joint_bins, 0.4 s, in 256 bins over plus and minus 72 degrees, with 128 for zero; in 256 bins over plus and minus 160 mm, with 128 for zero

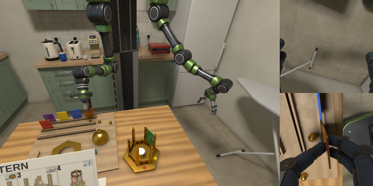R joints 44 -16 127 18 -77 152, 337 -425 939, -3 0 -100, -97 25 3, 0, tips 0 -7 145, 12 7 146, -12 7 146. L joints 18 37 40 -13 -116 -19, 568 399 839, 0 0 -100, -100 0 0, 126, tips 0 75 145, 12 -74 147, -12 -74 147. Torso joints 707. Base. Camera 1056 -428 1484, -75 38 -54, 45 89 1

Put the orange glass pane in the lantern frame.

126 136 134 150 107 92 0 128 128 128 128 128 128 128 128 128 128 128 128 128 128 128 255 128 128 128 128 128 128 128 128 128 128 128 128 128
